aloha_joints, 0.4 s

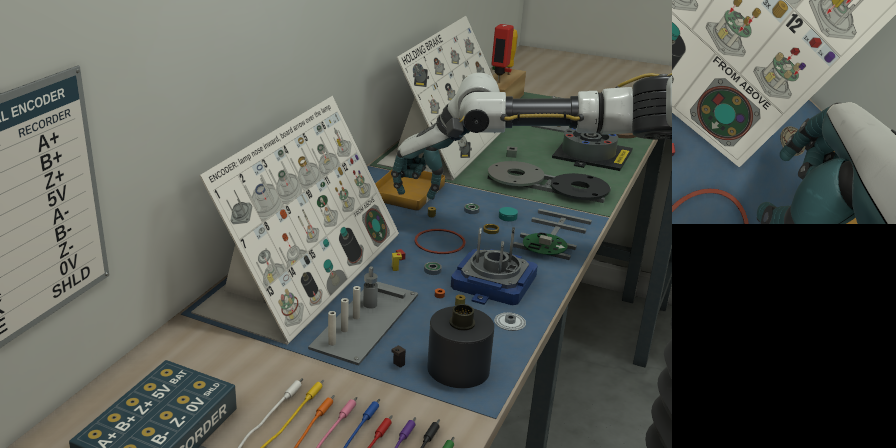R joints 3 59 76 52 -50 13, 429 -639 96, 0 1 -100, 93 -37 -1, 27, tips 15 17 125, 15 76 125, 6 43 74, -9 41 66, -21 39 60. Torso joints 453. Base. Camera 627 846 797, -3 -89 -46, -100 3 0
[0.058, 1.026, 1.328, 0.904, -0.872, 0.220, 0.28, 0.015, 0.017, 0.125, 0.015, 0.076, 0.125, 0.006, 0.043, 0.074, -0.009, 0.041, 0.066, -0.021, 0.039, 0.060, 0.453, 0.000, 0.000, 0.000]

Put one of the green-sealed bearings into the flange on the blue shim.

[0.062, 0.941, 1.257, 0.395, -1.061, 1.039, 0.29, 0.015, 0.017, 0.125, 0.014, 0.077, 0.125, 0.006, 0.043, 0.074, -0.009, 0.040, 0.066, -0.021, 0.039, 0.059, 0.453, 0.000, 0.000, 0.001]
